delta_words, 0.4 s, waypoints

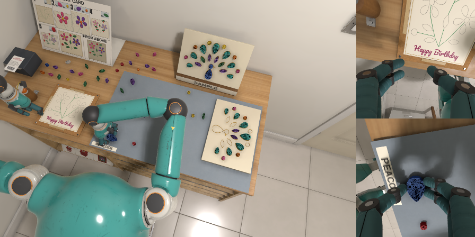R -305 984 339, 0 100 0, 37 0 93, 28, tips 0 -24 145, 12 21 146, -12 22 146. L -626 901 423, 0 100 1, 99 0 -14, 40, tips 0 29 145, 12 -28 147, -12 -28 147. Base. Camera 1812, 1 92 40, 100 -1 0

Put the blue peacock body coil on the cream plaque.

R right 10 up 29 close 15t500506498i500495499m500496499 L right 0 close 1t500500500i500500500m500500500
